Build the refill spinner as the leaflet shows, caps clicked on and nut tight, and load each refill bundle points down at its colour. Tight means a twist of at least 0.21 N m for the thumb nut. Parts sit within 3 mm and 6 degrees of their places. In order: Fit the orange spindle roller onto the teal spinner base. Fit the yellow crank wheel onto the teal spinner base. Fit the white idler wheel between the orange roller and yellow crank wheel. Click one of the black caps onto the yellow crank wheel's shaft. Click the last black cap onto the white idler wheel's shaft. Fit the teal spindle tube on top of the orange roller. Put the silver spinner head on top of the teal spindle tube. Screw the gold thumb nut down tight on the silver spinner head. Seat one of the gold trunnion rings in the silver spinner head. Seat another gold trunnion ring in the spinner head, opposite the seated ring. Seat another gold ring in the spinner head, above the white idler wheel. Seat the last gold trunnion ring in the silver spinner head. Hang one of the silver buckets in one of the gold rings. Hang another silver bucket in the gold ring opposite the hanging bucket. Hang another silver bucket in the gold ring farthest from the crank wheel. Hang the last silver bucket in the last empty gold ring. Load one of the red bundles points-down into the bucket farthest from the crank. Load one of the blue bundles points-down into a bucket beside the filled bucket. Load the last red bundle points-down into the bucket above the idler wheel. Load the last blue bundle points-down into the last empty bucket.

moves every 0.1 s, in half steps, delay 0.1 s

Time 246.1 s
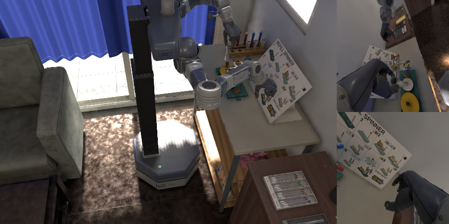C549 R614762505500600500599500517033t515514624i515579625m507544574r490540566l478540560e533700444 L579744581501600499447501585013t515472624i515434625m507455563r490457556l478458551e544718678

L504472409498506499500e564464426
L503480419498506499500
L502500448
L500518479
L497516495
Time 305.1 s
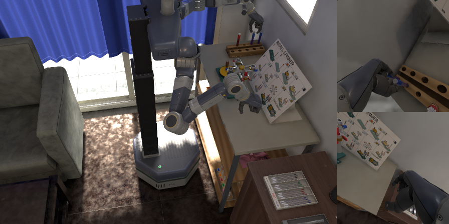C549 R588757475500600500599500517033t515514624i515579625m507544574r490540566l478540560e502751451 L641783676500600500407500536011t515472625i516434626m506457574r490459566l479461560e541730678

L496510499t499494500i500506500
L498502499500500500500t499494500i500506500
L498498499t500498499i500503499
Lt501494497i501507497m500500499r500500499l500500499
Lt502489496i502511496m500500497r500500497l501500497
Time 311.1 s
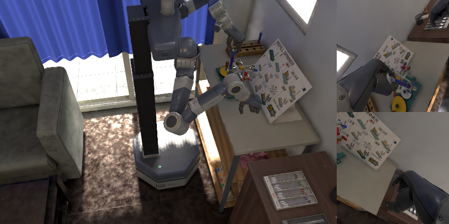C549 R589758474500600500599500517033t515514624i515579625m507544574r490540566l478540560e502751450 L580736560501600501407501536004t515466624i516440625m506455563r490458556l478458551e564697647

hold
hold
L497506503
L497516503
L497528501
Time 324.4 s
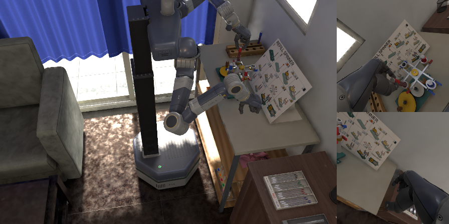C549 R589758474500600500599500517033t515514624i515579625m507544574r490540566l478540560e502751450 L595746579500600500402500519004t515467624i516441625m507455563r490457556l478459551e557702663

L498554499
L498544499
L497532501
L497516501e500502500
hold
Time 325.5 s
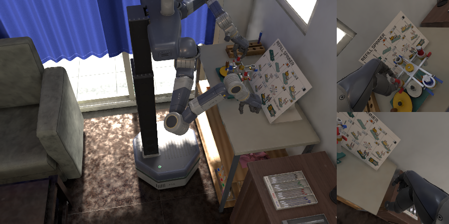C549 R589758474500600500599500517033t515514624i515579625m507544574r490540566l478540560e502751450 L595759579500600500402500519004t515467624i516440625m507455563r490457556l478459551e558709663

Lt500503500i499497500
Lt500504500i499496500
Lt500509500i500491500m500501505r500502504l500500503
Lt500507500i500492500m500501504l500501503
Lm499501508r500502507l501502506
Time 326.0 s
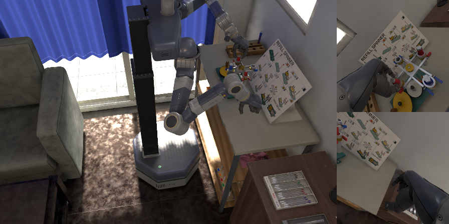C549 R589758474500600500599500517033t515514624i515579625m507544574r490540566l478540560e502751450 L595759579500600500402500519011t515472624i515436625m507455563r490457556l478459551e558709663

Lm499500506r500500504
Lm500500506r500500502l500500503
Lm500500502r500500502l500500502
L497498501m500500502r500500502
L497496501r500500502
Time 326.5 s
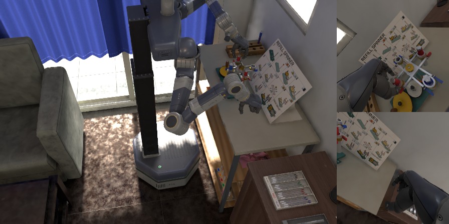C549 R588758474500600500599500517033t515514624i515579625m507544574r490540566l478540560e502751450 L595759579500600500402500519020t515478624i515429625m506457573r490459563l478460558e558709663

L497492501r500500502l501500501
L497476503
L500460506r500501501
L512462527497492501500
L527474553494482500500
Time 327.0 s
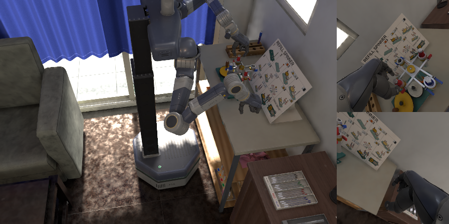C549 R589758474500600500599500517033t515514624i515579625m507544574r490540566l478540560e502751450 L595754579500600500402500519020t515478624i515429625m506457574r490459566l479461560e557707663

L539496575492474499500e465510543
L546516586489470501500e459518548
L549524589487468500500e458524545
L547524589488466498500
L544524586488466498500
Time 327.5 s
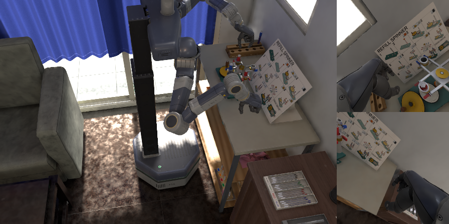C549 R588757475500600500599500517033t515514624i515579625m507544574r490540566l478540560e502751450 L605754596500600492400500498020t515478624i515429625m506457574r490460566l479461560e547710674

L541524581489466496500
L542522579489466496500e476520517
L540520578489466496500
L538522577491464495500
L539522575492464493500
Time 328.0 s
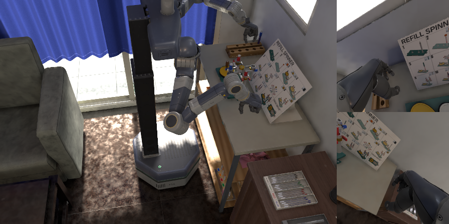C549 R588757475500600500599500517033t515514624i515579625m507544574r490540566l478540560e502750451 L619761621507598481407499463020t515478624i515429625m506457574r490460566l479461560e539717681

L539520574490466493500
L539522574490466493500e490518505
L539522575492466491500
L540520578492466491500
L540522578490464491500
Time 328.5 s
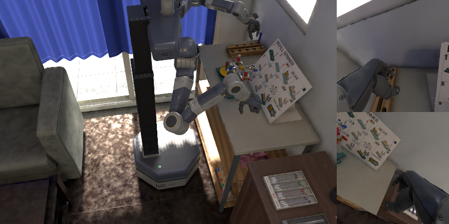C549 R588758475500600500599500517033t515514624i515579625m507544574r490540566l478540560e502751450 L631768642520595476425500434020t515478624i515429625m506457574r490460566l479461560e536724683

L542524579493464489500e507520492
L545524582495466490500e512514489
L546524584495468490500e518518485
L543524581495472490500e520516483
L537522573497474491500e523510482
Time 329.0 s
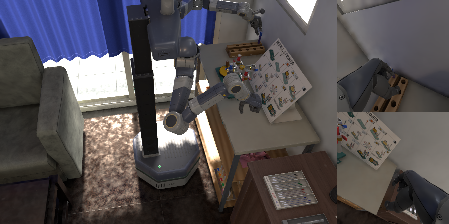C549 R588758475500600500599500517033t515514624i515579625m507544574r490540566l478540560e502751450 L644774665536591479450500413020t515478624i515429625m506457574r490460566l479461560e538730680

L530514556498482493500
L520508536499488496500
L509504518
hold
L498498499
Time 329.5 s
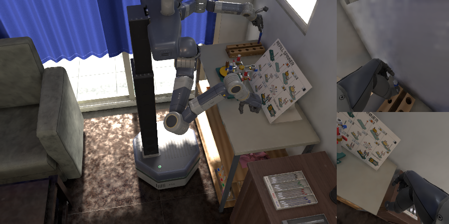C549 R589757475500600500599500517033t515514624i515579625m507544574r490540566l478540560e502751450 L652779678543589483464500407020t515478624i515429625m506457574r490460566l479461560e542732677

hold
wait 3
L499498497
hold
hold
hold
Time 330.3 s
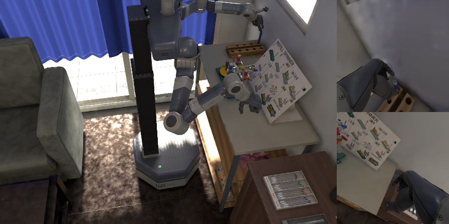C549 R588757475500600500599500517033t515514624i515579625m507544574r490540566l478540560e502751450 L652778678543588483464500407020t515478624i515429625m506457574r490460566l479461560e542732677

L499516502t500495500i500505500
L501532503
L499532502499498497500i500505500
L497520501t500496500i500506500
L497510501500500500500t500496500
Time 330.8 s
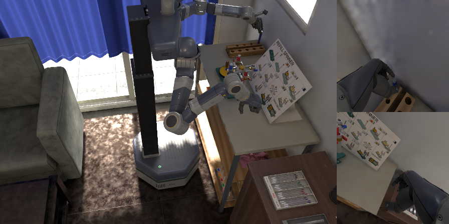C549 R589757475500600500599500517033t515514624i515579625m507544574r490540566l478540560e502751450 L653784678544588483464500407013t515473624i515434626m506457574r490460566l479461560e543735676

L497502501t500496500i500506500
Lt500496500i500506500
Lt500496500i501506500
Lt500499500i500503499
Lt501495499i501506498m500500499r500500499l500500499
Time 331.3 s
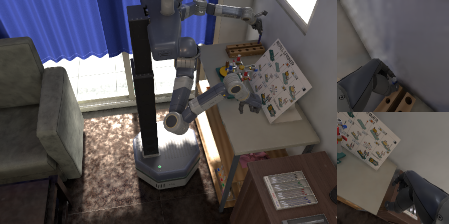C549 R588757475500600500599500517033t515514624i515579625m507544574r490540566l478540560e502751450 L653785678544588483464500407005t515469625i516441626m506457574r490460566l479461560e542735675

Lt501490497i502510496m500500497r500500497l500500497
Lt501488496i502511496
L498496499m500500497r500500497l501500497
L498480499t501488496i502511496m500500497r500500497l501499498
L496458499m500500497l501499498e500480506
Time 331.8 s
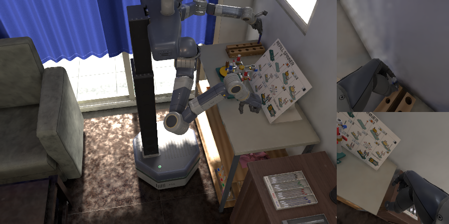C549 R589757475500600500599500517033t515514624i515579625m507544574r490540566l478540560e502751450 L653785678544588483464500407004t515468624i516442625m506457571r490460562l479461556e543735675

L494438494500502500500m500500497r500500497l500500498e499468510
L490430480500506500500e496468511
L480438450500510500500i501512496m500500497r500499497l500500498e494476511
L472454424500514500500e493482510
L469462414500518500500t501489497m500500497l500499498e493486508
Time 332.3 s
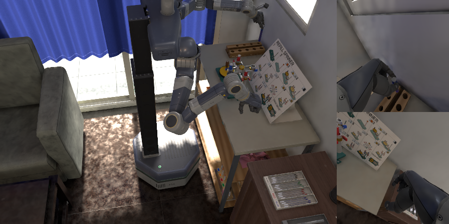C549 R588758475500600500599500517033t515514624i515579625m507544574r490540566l478540560e502751451 L650769670543588481459500409004t515468624i517442625m506456566r490460558l479460553e541729678

L467464412500518500500e496488505
L467464412498520499500m500499498r499499499e499486504
L467466412497522501500
L467466412499522502500t501488497m500499499l500499499
L468464410500522500500r500499499
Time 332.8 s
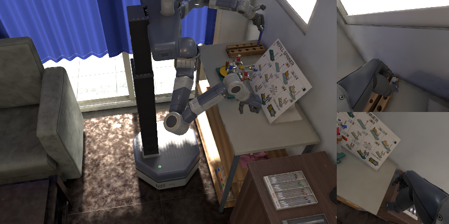C549 R588757475500600500599500517033t515514624i515579625m507544574r490540566l478540560e502751450 L641759645539588473443500418004t515468624i516442625m506455563r490459557l478459552e540725680

L467464412500522500500e513484492
L467466412499524502500e516478490
L467466412497524501500e519480487
L467464412498522499500e522482484
L467464412500522500500e525482481
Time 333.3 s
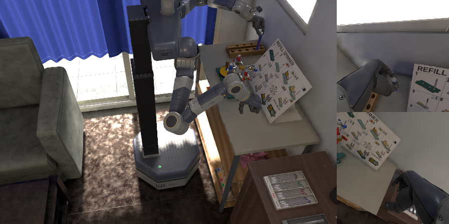C549 R588758475500600500599500517033t515514624i515579625m507544574r490540566l478540560e502751451 L633750620532588465426499432004t515468624i516442625m506455563r490458556l478458551e543720678

L467466412499524502500e529482474
L469464412499524502500e529480474
L469464412500522500500e531478468
L467464412498520499500e533480464
L467464414498520499500e534482459
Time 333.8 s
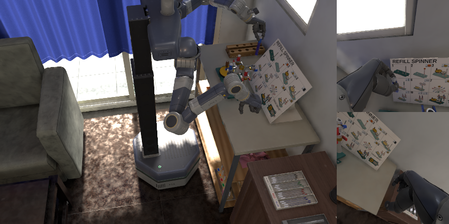C549 R588758475500600500599500517033t515514624i515579625m507544574r490540566l478540560e502751451 L624740595523588459414499450004t515468624i516442625m506455563r490458556l478458551e552715671

L467466414500520500500e533476456
L467466414499518502500e532472453
L469468419499514502500
L475474429498512499500
L481498456498510499500
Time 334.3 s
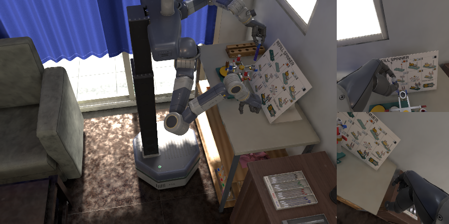C549 R589758474500600500599500517033t515514624i515579625m507544574r490540566l478540560e502751450 L616731571515588456407498464004t515468624i516442625m506455563r490458556l478458551e561708658

L489518482
L495518496
hold
Lt502488496i501511496r500499500
hold
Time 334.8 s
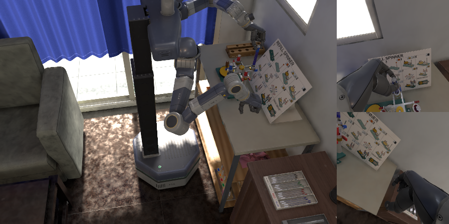C549 R589757475500600500599500517033t515514624i515579625m507544574r490540566l478540560e503751450 L614734566514588455406498467004t515468624i516442625m506455563r490458556l478458551e563709654

hold
hold
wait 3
L497500503
L496500505
hold
